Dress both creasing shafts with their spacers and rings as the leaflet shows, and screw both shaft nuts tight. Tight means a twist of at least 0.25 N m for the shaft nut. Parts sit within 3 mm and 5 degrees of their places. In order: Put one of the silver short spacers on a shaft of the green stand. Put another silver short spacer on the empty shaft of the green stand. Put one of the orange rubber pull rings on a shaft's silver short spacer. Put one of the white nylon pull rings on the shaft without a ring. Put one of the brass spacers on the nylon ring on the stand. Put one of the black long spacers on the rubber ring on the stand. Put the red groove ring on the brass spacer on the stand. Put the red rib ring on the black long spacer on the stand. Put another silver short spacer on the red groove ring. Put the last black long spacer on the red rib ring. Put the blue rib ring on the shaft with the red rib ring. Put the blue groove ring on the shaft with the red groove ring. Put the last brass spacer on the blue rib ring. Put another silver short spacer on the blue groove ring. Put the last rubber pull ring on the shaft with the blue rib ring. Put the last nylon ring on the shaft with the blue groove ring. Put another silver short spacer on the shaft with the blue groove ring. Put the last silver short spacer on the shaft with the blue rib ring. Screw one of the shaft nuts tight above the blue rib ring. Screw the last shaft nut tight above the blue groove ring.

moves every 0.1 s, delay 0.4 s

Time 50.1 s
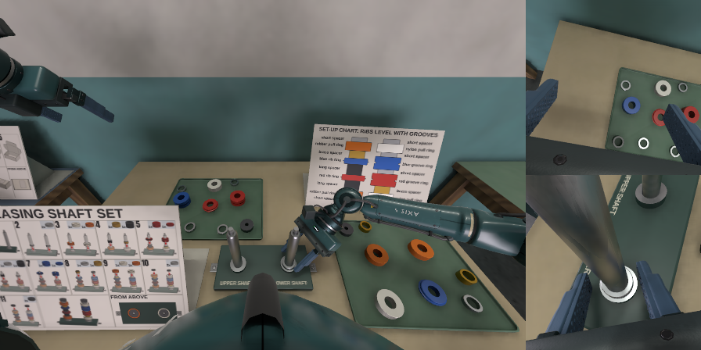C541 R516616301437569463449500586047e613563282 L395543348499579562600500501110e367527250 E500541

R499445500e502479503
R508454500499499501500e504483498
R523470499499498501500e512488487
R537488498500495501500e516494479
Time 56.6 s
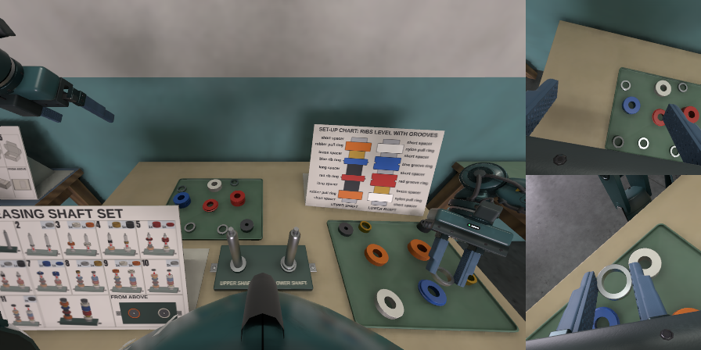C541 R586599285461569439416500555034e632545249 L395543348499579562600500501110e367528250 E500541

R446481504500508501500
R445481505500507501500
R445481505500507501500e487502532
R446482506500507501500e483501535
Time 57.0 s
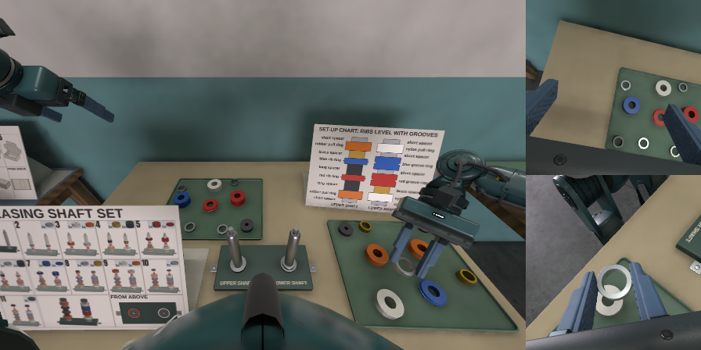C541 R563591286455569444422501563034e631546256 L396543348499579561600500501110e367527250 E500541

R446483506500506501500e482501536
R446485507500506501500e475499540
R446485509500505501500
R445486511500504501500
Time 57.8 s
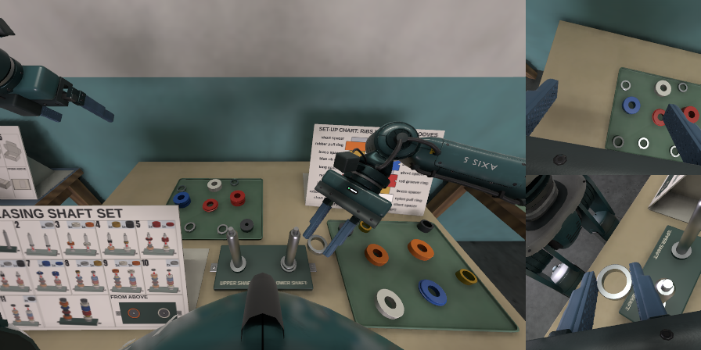C541 R517576290446569452434500575034e613547287 L395543348499579562600500501110e367527250 E500541

R453506519e456499524
R465514516500500500500
R478518511
R489513506
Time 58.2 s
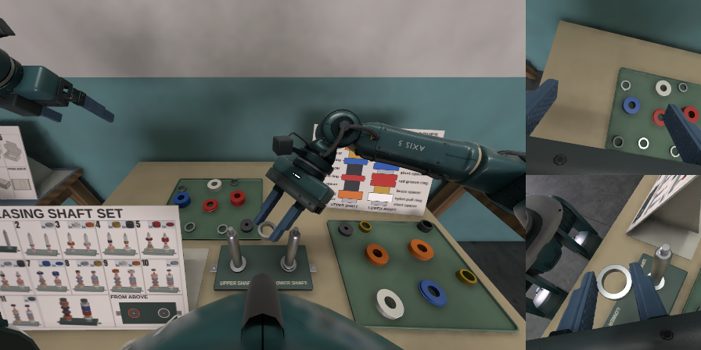C541 R494574295445568453435500576034e593546302 L395543348499579561600500501110e367528250 E500541

hold
hold
hold
R500507499
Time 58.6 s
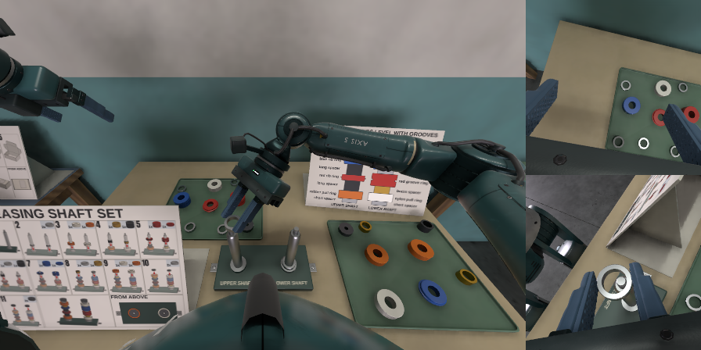C541 R481579301445568452435501576034e583549307 L396543348499579562600500501110e367527250 E500541

R500515497501500500500
R500518497
R500519499
R500524500
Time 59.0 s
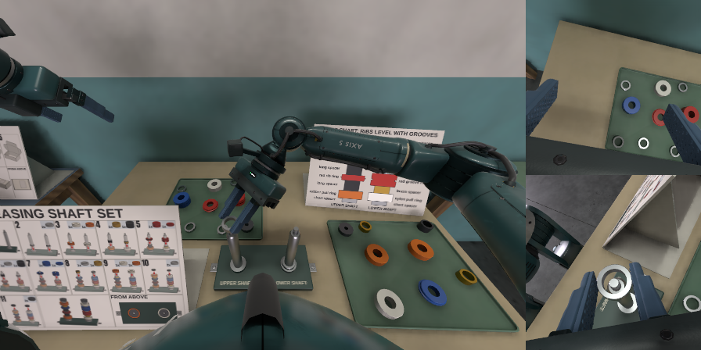C541 R480581301445568452435501576034e583550307 L395543348499579562600500501110e367527250 E500541

R500530500
R500537500
R500543500
R501545500
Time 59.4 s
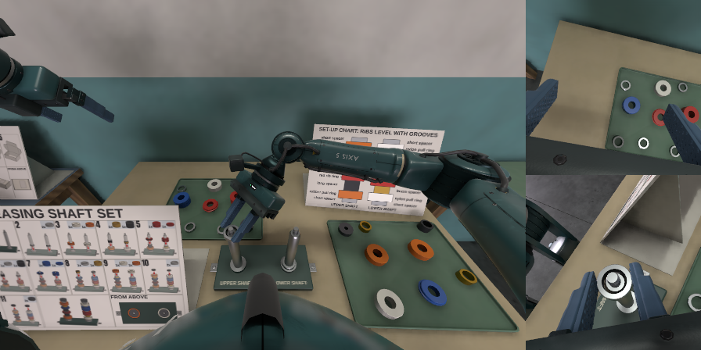C541 R480590300445568453435500576034e583554306 L395543348499579562600500501110e367527250 E500541

R501545501
R501543501e496517495
R501537500
R501527500
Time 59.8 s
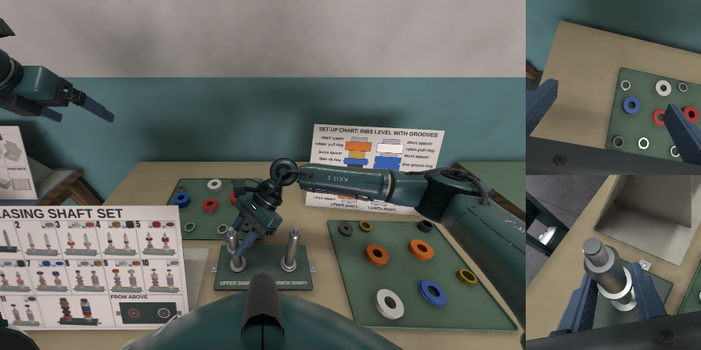C541 R480607300444568452435500576034e582563304 L395543348499579562600500501110e367527250 E500541

R501518500
R501509500
R501503500
hold
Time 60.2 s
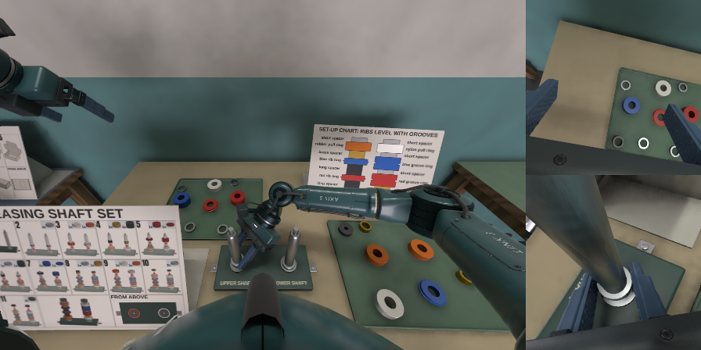C541 R480623300444568453435500576034e580571302 L396543348499579562600500501110e367527250 E500541

hold
R501502500500500499514
hold
hold
hold
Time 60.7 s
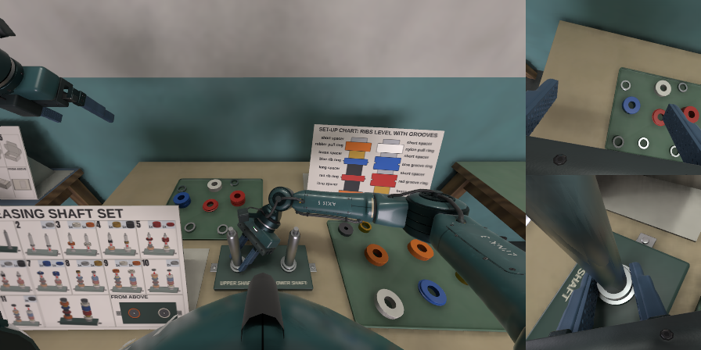C541 R480625300444568453435500576034e580572301 L395543348499579562600500501110e367528250 E500541

R500492502
R501477504
R502460503
R502450502
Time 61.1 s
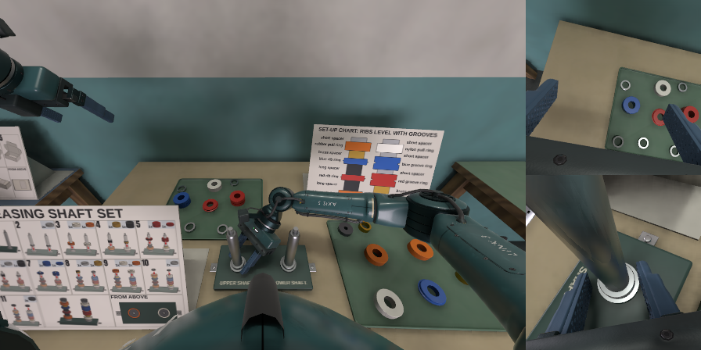C541 R480625300445568452435500576047e580572301 L395543348499579562600500501110e367528250 E500541

R501445501500500501500
R500445500
R500444500e502470507
R499444500
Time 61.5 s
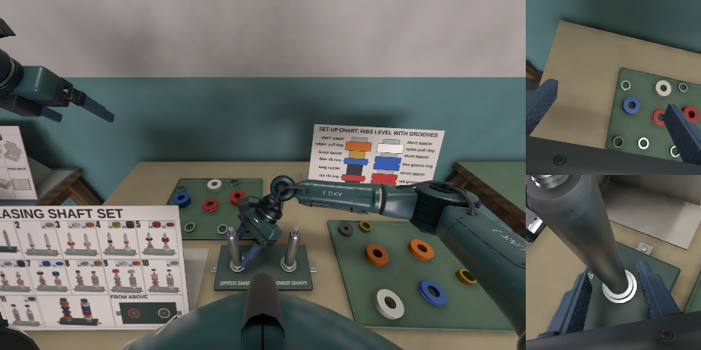C541 R481610301445569453435500576048e583564303 L395543348499579562600500501110e367528250 E500541

R508452499500500500522
R526467499
R542481500499501500500
R550492501499503500500
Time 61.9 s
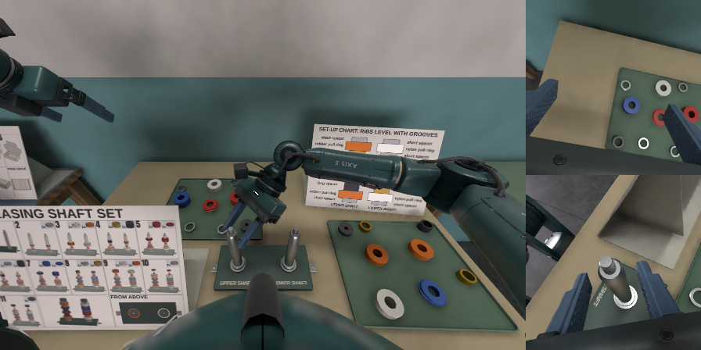C541 R481586301444569453435499576048e584552306 L395543348499579562600500501110e367527250 E500541

R553500501500505500500
R554504502500506500500e544498465
R554507503500507500500
R554509505500508499500
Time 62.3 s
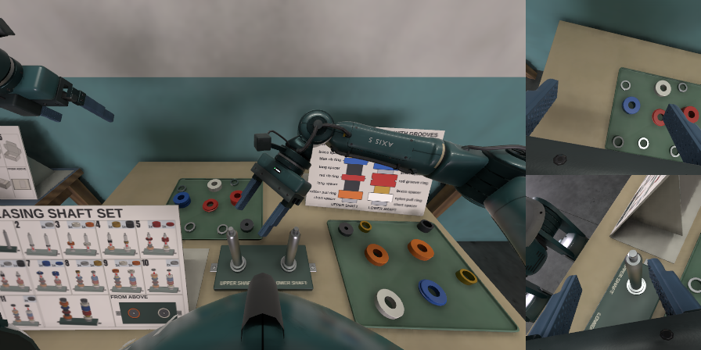C541 R497576301443569454437500578070e598548299 L395543348500579562600500501110e367527250 E500541

R554511507500508499500
R553513508500509499500
R552515509500509499500
R552516510500509499500
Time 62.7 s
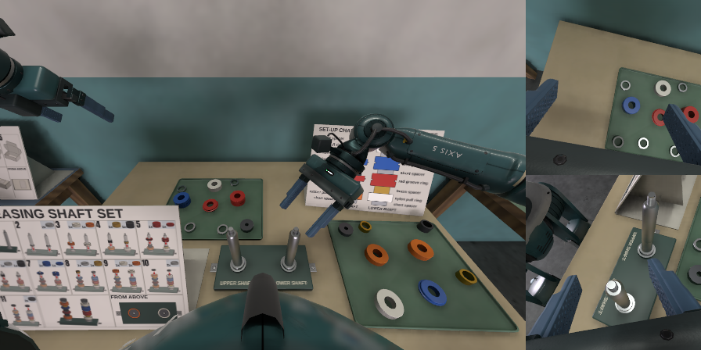C541 R521579303439569461446500584070e617548283 L395543348500579562600500501110e367528250 E500541

R551516510500508500500
R551517510500508500500
R551517509500508500500
R552517508500507499500
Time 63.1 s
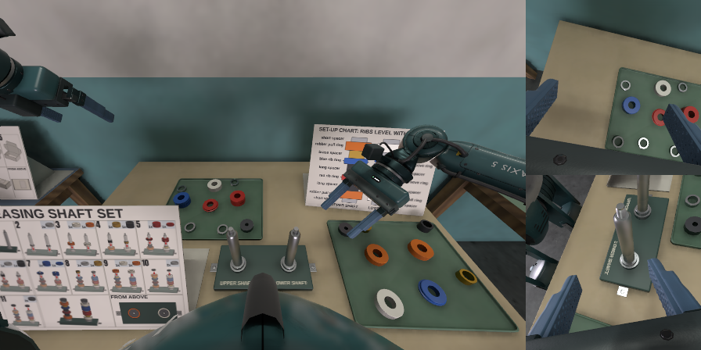C541 R543585307435569470458500591070e627547266 L395543348500579562600500501110e367528250 E500541

R553516507500507499500
R553515506500506500500
R553515504500505500500
R553515503500505500500
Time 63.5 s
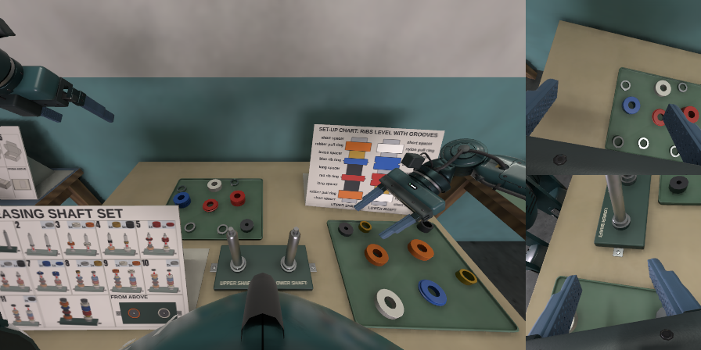C541 R566592311431569478469500595070e631546254 L395543348500579562600500501110e367528250 E500541

R552514502500505500500
R552515502500504500500
R550518501500503500500e499502509
R546521501
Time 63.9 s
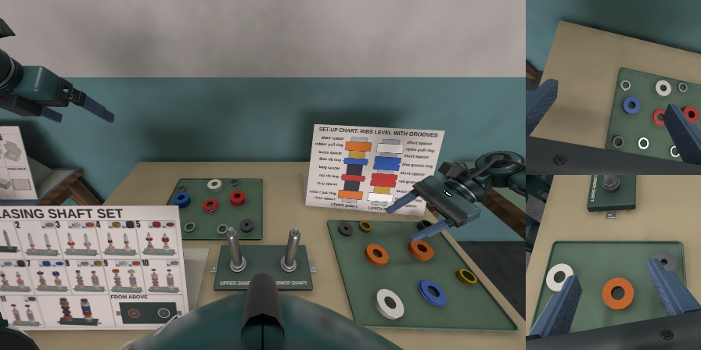C541 R589599314429569484478499597070e632545249 L395543348500579562600500501110e367528250 E500541

R538523501
R525526499499499499500
R513520500
R504510500
